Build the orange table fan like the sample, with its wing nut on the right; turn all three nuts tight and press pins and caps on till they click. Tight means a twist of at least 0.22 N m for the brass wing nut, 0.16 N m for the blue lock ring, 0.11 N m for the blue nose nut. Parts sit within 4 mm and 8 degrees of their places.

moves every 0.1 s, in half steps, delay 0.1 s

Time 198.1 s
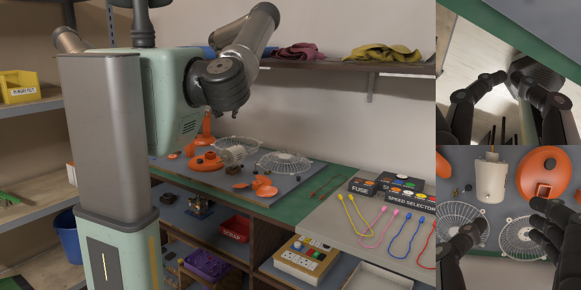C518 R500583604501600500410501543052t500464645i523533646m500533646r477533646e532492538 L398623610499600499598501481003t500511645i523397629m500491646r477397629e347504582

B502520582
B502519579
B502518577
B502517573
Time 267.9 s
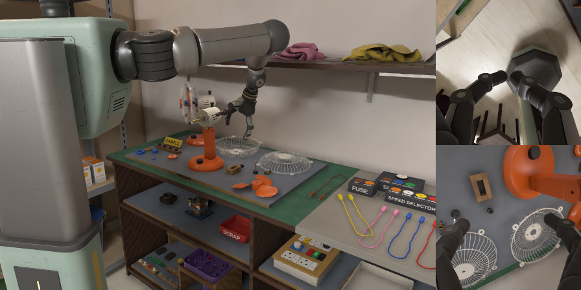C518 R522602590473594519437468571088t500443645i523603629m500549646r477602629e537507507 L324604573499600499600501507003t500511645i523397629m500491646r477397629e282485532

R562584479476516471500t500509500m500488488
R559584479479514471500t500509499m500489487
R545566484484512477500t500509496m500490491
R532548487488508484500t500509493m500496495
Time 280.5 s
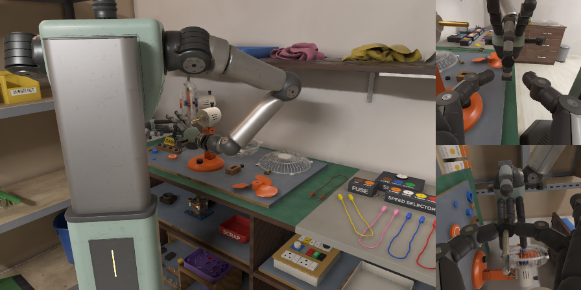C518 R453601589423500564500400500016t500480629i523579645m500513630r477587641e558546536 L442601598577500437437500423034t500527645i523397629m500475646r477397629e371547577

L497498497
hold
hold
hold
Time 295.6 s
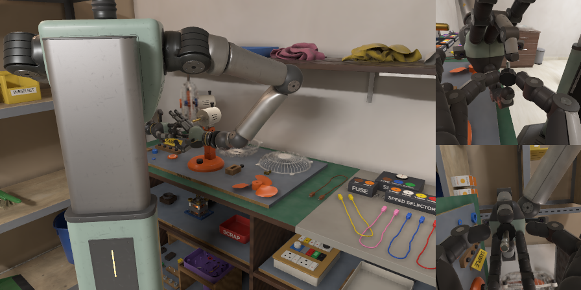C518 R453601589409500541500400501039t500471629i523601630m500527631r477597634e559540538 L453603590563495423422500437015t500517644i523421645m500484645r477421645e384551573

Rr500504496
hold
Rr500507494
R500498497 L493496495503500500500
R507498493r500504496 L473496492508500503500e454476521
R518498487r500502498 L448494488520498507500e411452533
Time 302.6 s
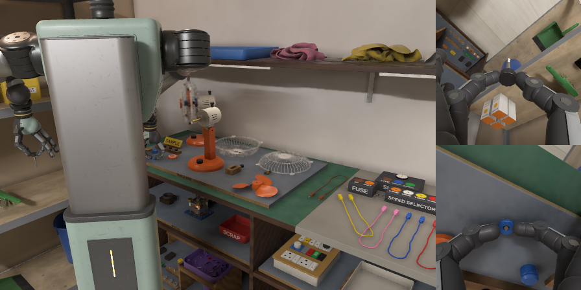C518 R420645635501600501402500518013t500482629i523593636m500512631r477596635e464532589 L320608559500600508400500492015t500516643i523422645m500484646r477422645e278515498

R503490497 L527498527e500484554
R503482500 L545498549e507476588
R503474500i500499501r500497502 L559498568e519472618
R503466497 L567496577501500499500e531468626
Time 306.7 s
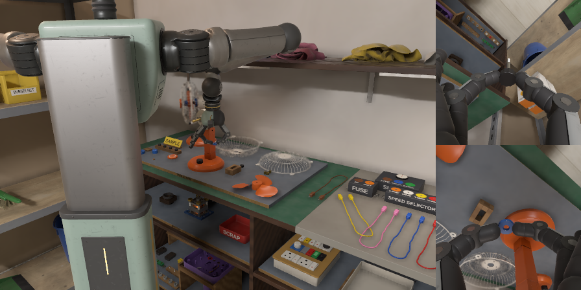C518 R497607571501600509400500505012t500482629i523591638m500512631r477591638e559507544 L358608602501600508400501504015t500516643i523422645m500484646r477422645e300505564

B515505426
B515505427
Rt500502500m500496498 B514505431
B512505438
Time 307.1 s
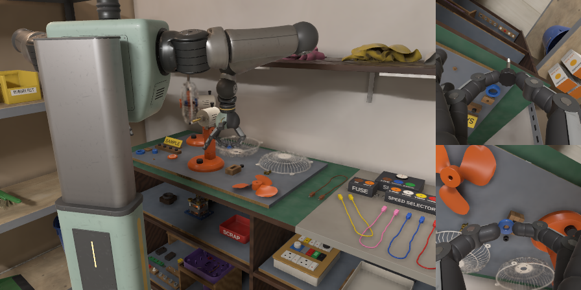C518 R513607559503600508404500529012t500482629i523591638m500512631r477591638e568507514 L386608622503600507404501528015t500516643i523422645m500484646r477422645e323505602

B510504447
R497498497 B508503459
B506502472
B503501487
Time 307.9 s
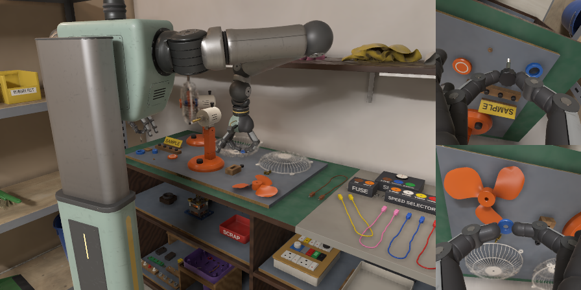C518 R522607548504600508410500543012t500482630i523591638m500511631r477591638e569507498 L406608631504600507410501543015t500516643i523422645m500484646r477422645e338505618

hold
L513498499493494493500
L524498500488488484500
L538496500478482476500
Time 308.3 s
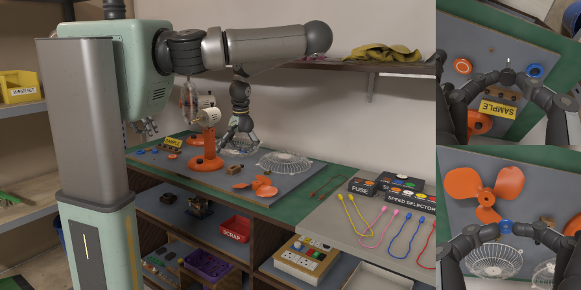C518 R522607548504600508410500543012t500482630i523591638m500511631r477591638e569507498 L407608631506600505409503541015t500516643i523422645m500484646r477422645e337505618

L550496501473476470500
L555496504469472469500
L555498501466474469500
L558496501463476471500
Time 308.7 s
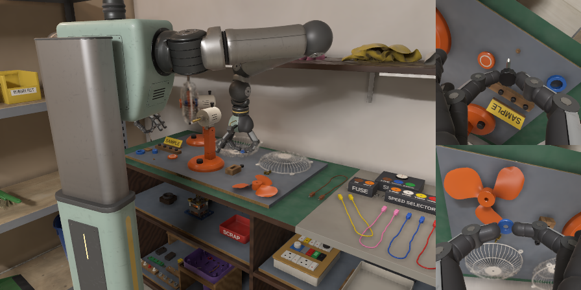C518 R522607548504600508410500543012t500482630i523591638m500511631r477591638e569507498 L419608631528595487407530519015t500516643i523422645m500484646r477422645e335511617

L558496501462476473500
L555498501462476473500
L555500501460478474500e521530511
L557498500457480477500
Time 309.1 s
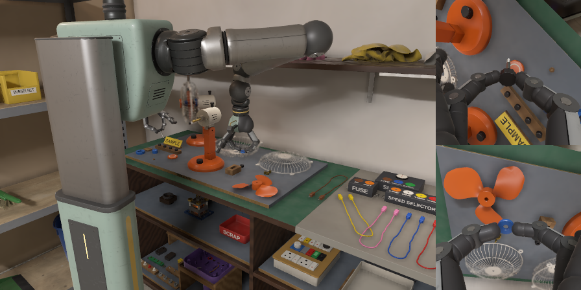C518 R522607548504600508410500543012t500482630i523591638m500511631r477591638e569507498 L431607632547583470412548495015t500516643i523422645m500484646r477422645e336516618

L557498500456482478500
L558500498454482480500
L558500501456484481500
L559498500454486480500
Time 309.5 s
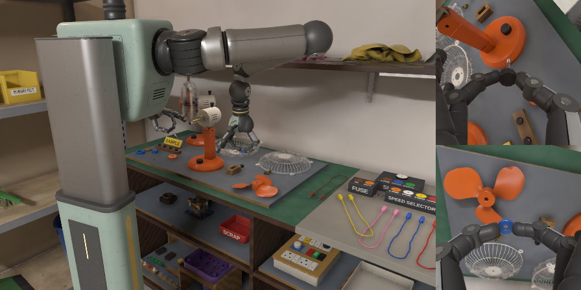C518 R522607548504600508410500543012t500482630i523591638m500511631r477591638e569507498 L444607632564561454423554466015t500516643i523422645m500484646r477422645e343524621

L558498498453488481500
L558500498451490482500
L559500500450492484500
L560500497451496485500
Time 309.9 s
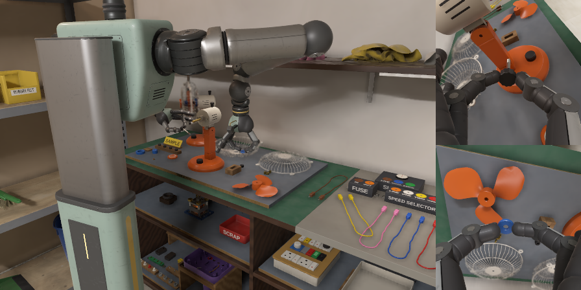C518 R522607548504600508410500543012t500482630i523591638m500511631r477591638e569507498 L458606632576530442435545438015t500516643i523422645m500484646r477422645e357542621

L558500498454498485500
L547500498459498488500
L533498497471500492500
L516498496485500495500
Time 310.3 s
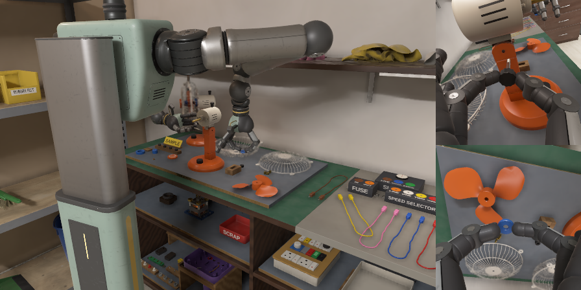C518 R522607548504600508410500543012t500482630i523591638m500511631r477591638e569507498 L469606632578503438439528426015t500516643i523422645m500484646r477422645e373553618

hold
hold
hold
hold
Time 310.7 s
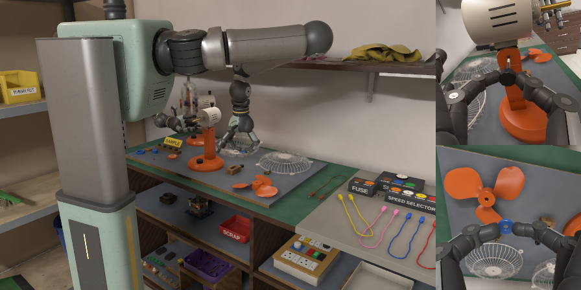C518 R522607548504600508410500543012t500482630i523591638m500511631r477591638e569507498 L471606632578499438440526424015t500516643i523422645m500484646r477422645e375554618

Rt500503498m500498498 L499498499
hold
L499498501
hold
L499498499
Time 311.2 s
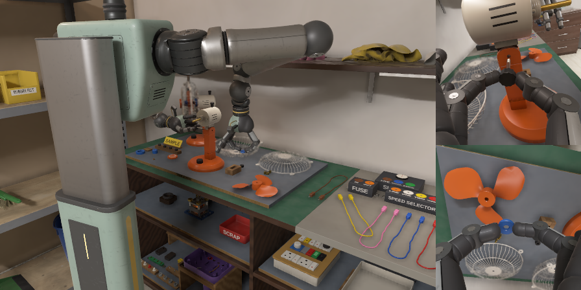C518 R522607548504600508410500543012t500482629i523591638m500512630r477591638e569507498 L471606632578500438440526425015t500516643i523422645m500484646r477422645e375554618

hold
hold
L503496489
L509496483
L509496483
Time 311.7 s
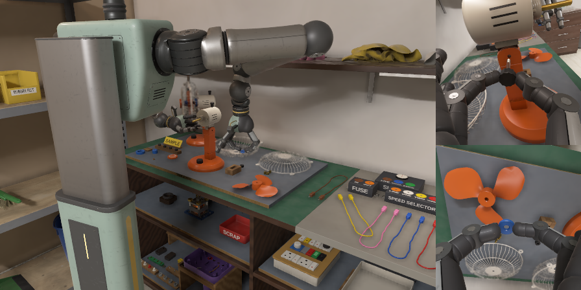C518 R522607548504600508410500543012t500482629i523591638m500512630r477591638e569507498 L471606632578500438440526424015t500516643i523422645m500484646r477422645e375554618

L508498488
L506498492
L505498493
L505496493
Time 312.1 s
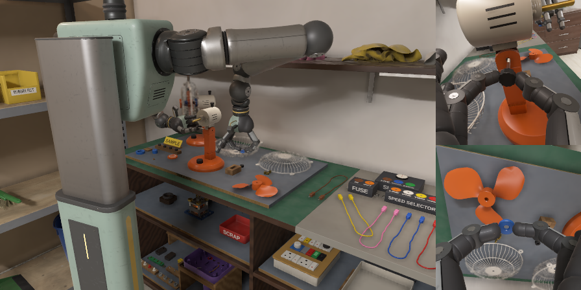C518 R522607548504600508410500543012t500482629i523591638m500512630r477591638e569507498 L473606630578500438440526424015t500516643i523422645m500483646r477422645e374555618

hold
hold
hold
L500498494
L497498497
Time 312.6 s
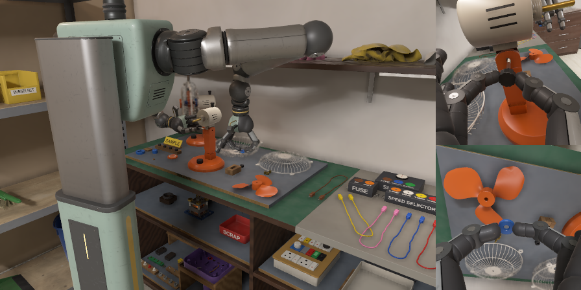C518 R522607548504600508410500543012t500482629i523591638m500512630r477591638e569507498 L473606629578500438440526424015t500516643i523422645m500483646r477422645e374555618

L493496501
L490496504
L490498507
L493498504
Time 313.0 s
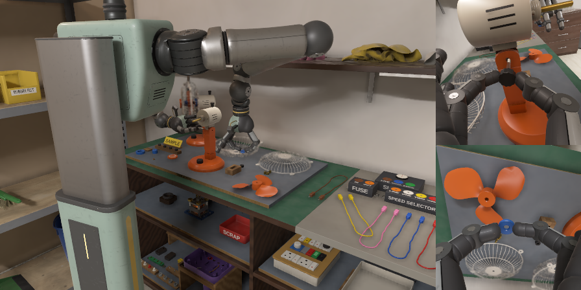C518 R522607548504600508410500543012t500482629i523591638m500512630r477591638e569507498 L472606630578500438440526425015t500516643i523422645m500483646r477422645e374554618

L496498501
hold
hold
hold
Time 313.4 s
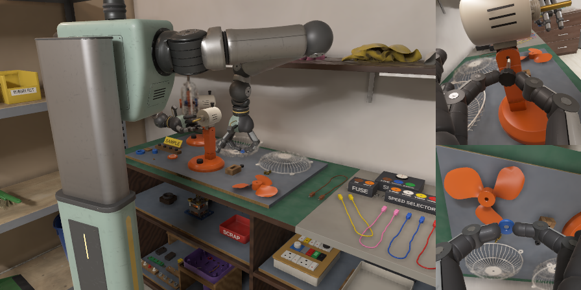C518 R522607548504600508410500543012t500482629i523591638m500512630r477591638e569507498 L471606631578500438440526425015t500516643i523422645m500483646r477422645e374554618

hold
L497498497
hold
L497498497
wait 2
L503498494499494499500
L508498490497490497500
L508498488
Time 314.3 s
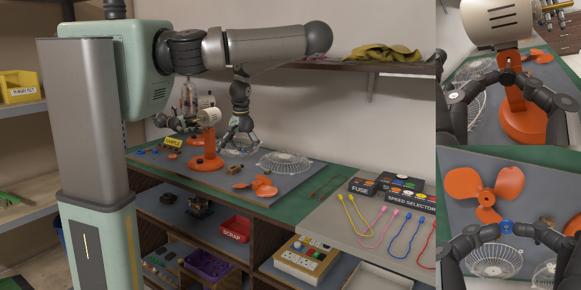C518 R522607548504600508410500543012t500482629i523591638m500512630r477591638e569507498 L473606630580498440443526422015t500516643i523422645m500483646r477422645e371556617

L506496492
L506498495
L503498494
hold
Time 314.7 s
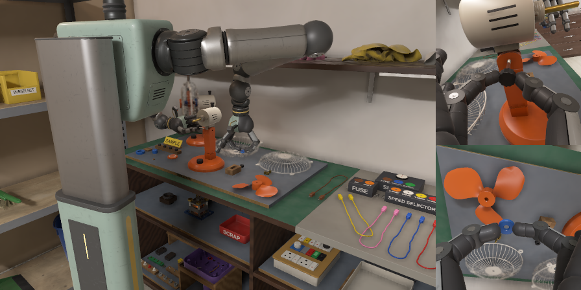C518 R522607548504600508410500543012t500482629i523591638m500512630r477591638e569507498 L474606629581498441443526422015t500516643i523422645m500483646r477422645e371557616

hold
L502498496
L506498492t500481491i500501500m500533483r500501500
L508498490
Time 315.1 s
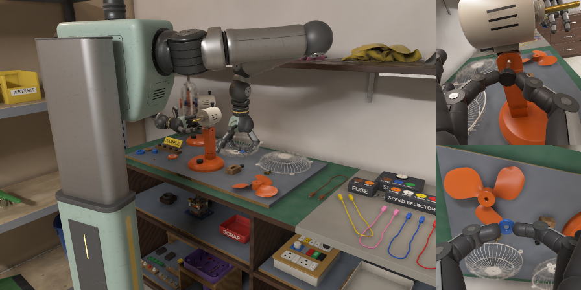C518 R522607548504600508410500543012t500482629i523591638m500512630r477591638e569507498 L475606628581498441443526422015t500516643i523422645m500483646r477422645e371557616

L508498490
hold
hold
hold
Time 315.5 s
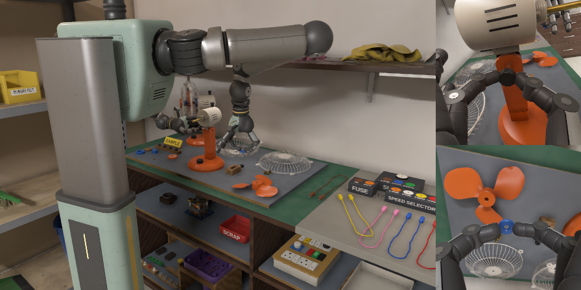C518 R522607548504600508410500543012t500482629i523591638m500512630r477591638e569507498 L476606627581498441443526422015t500516643i523423645m500483646r477423645e372558616

L503498494
L509498489
L518498484
L521498481
L519498482
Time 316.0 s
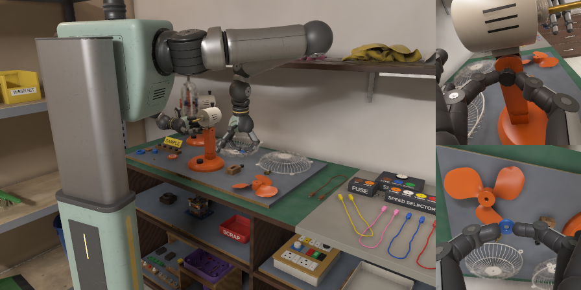C518 R522607548504600508410500543012t500482629i523591638m500512630r477591638e569507498 L478606626581498441443526422015t500516643i523423645m500483646r477423645e372559615

L516496485
L510498488
L506498492
hold
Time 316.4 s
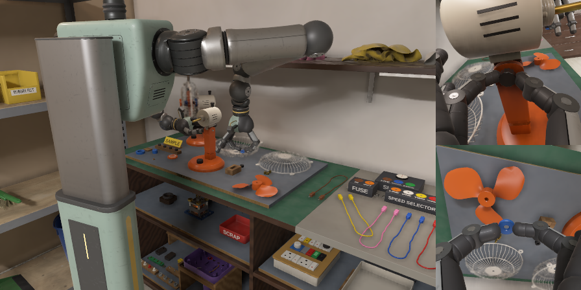C518 R522607548504600508410500543012t500482629i523591638m500512630r477591638e569507498 L482606623581498441443526422015t500516643i523423645m500483646r477423645e373560615

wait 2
L500498497t500490496m500518493
L497496497t500501500m500501500
Lm500499500
hold
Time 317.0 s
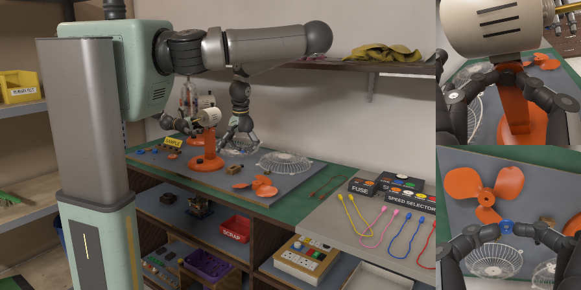C518 R522607548504600508410500543012t500482629i523591638m500512630r477591638e569507498 L482605623581498441443526422018t500518643i523423645m500482646r477423645e373560615

Lt500501500
Li500498499m500499500r500498499
L499498499t500503500m500498500
hold
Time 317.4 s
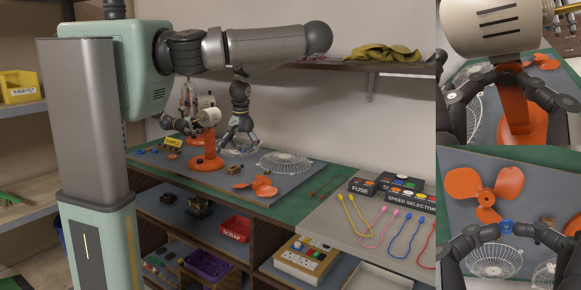C518 R522607548504600508410500543012t500482629i523591638m500512630r477591638e569507498 L482605623581498441443526422021t500519643i523422644m500480646r477422644e373560615

L499498499500498500500t500503500
hold
hold
hold
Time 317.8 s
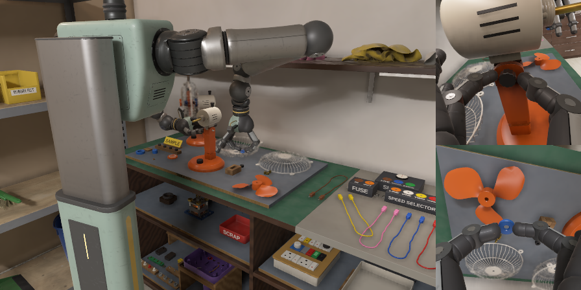C518 R522607548504600508410500543012t500482629i523591638m500512630r477591638e569507498 L482605623581498442444526421024t500521643i523421644m500479646r477421644e373560614

hold
L497500500
hold
L497500503t500500501i500492496r500492496
Lt500502501i500476485m500501500r500476485
Lt500498501m500505500
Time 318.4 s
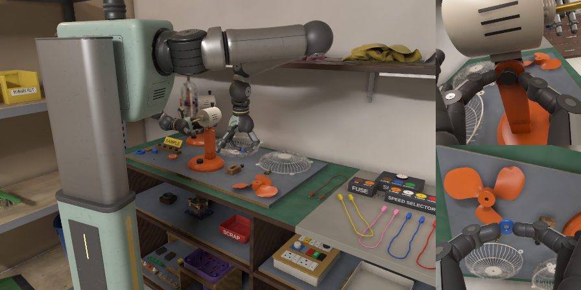C518 R522607548504600508410500543012t500482629i523591638m500512630r477591638e569507498 L482606623581498442444526421025t500522644i523413640m500479646r477413640e373560615

Lt500494501m500508500
Lt500491501m500504500
Lt500500501
Lt500491496i500501501m500517493r500501501
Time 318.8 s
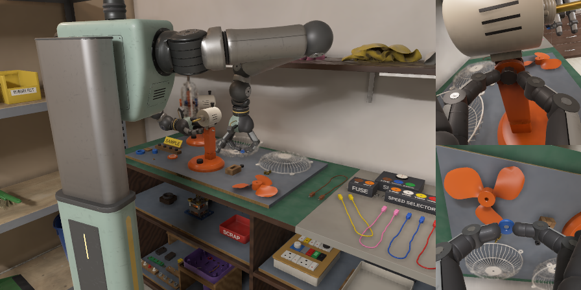C518 R522607548504600508410500543012t500482629i523591638m500512630r477591638e569507498 L481606623581498442444526421018t500519645i523398630m500483647r477398630e373560615

Lt500481490i500504503m500533482r500504503
Lt500471484i500507506m500543472r500507506
Li500507506m500541473r500507506
Lt500471485i500506505m500542473r500506505
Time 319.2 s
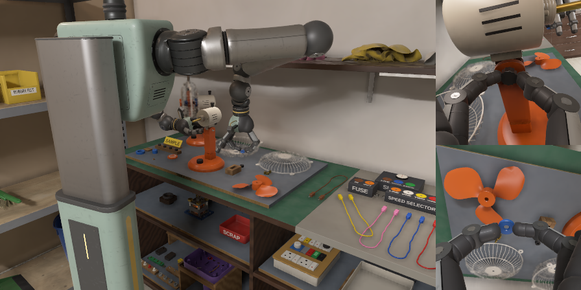C518 R522607548504600508410500543012t500482629i523591638m500512630r477591638e569507498 L482606623581498442444526421015t500518644i523402633m500485646r477402633e373560615

Lt500472485i500506505r500506505
Li500506504r500506504
Rm500498500
Li500503502r500503502
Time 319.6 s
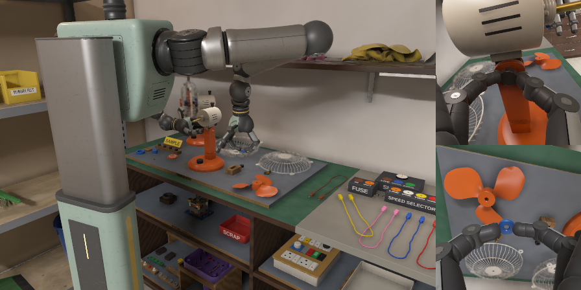C518 R522607548504600508410500543012t500482629i523591638m500512630r477591638e569507498 L481606623581498442444526421015t500517644i523410639m500485646r477410639e373560615

L500498497i500504503r500504503
Rm500496499
L500498497
L500498497i500499499r500499499
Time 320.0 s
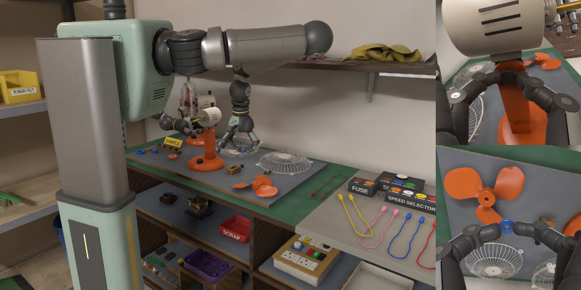C518 R522607548504600508410500543012t500483629i523591638m500513632r477591638e569507498 L482606623581498442444526421015t500517644i523413642m500485646r477413642e373560615

hold
hold
R495498510505494506500
R491498522512486513500
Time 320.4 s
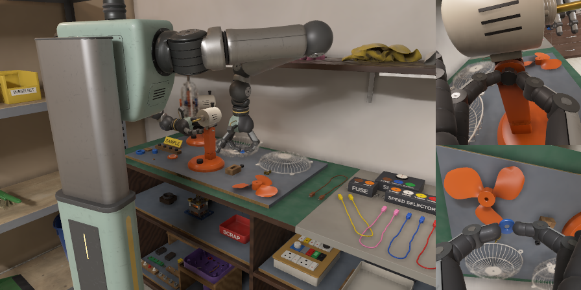C518 R522607549502600509409498542012t500483629i523591638m500513632r477591638e569508497 L482606623581498442444526421015t500517644i523416643m500485646r477416643e373560614

R484496536519480521500
R480496546524474527500
R479496551528470528500
R479496554533470527500
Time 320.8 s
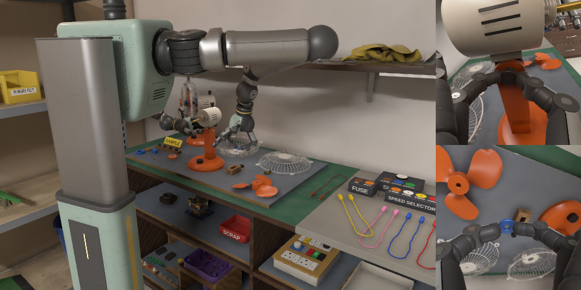C518 R518607558485597521406480526012t500483629i523591638m500513632r477591638e569510488 L482606623581498442444526421015t500517644i523416643m500485646r477416643e373560614

R478496556534472526500
R478498556536472524500m500495497
R479498554537472523500
R479498554537474523500
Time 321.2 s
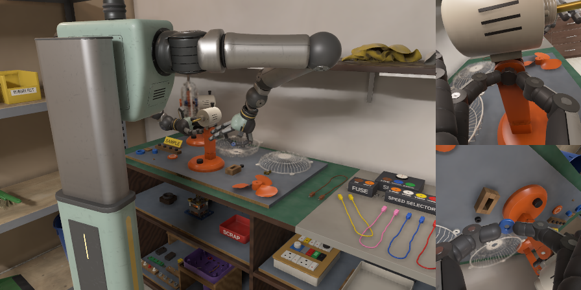C518 R514606570462584539408460498012t500483629i523591638m500512632r477591638e569515480 L482606623581498442444526421015t500517644i523416643m500485646r477416643e373560615

R476498554539476522500
R476498554540478520500
R478500553542480519500e501522537
R475500553543480520500e501524545
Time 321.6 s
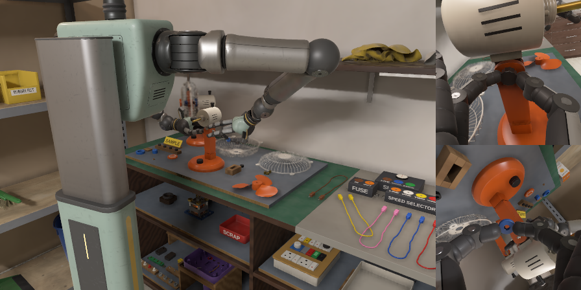C518 R508606584441561553419451466012t500482629i523591638m500512631r477591638e569520484 L482606623581498442444526421015t500517644i523416643m500485646r477416643e373560615

R475500555544482519500
R475500555544484519500
R476500554546488518500
R476500554546490518500
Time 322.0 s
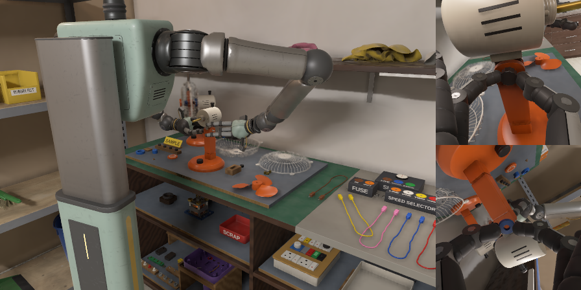C518 R504605597427533560432457441012t500482629i523591638m500512631r477591638e568529496 L482606623581498442444526421015t500517644i523416643m500485646r477416643e373560615

R475500555546490518500
R474498554545492516500
R478498541538496512500
R486500529528500510500
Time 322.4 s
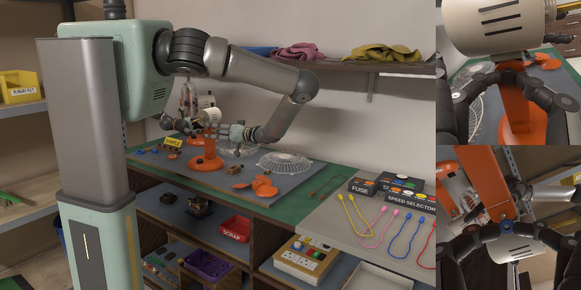C518 R499605608421506561440471425012t500482629i523591638m500512631r477591638e562544507 L482606623581498442444526421015t500517644i523416643m500485646r477416643e373560615

R492498515
R496498504504500502500
hold
hold
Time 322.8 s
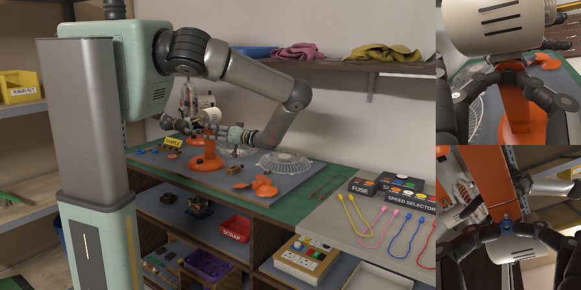C518 R498605610421500561441474424012t500482629i523591638m500512631r477591638e560548509 L482606623581498442444526421015t500517644i523416643m500485646r477416643e373560615

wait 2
R491498505499498499500
R485498511499496499500
R484496512
R485498508
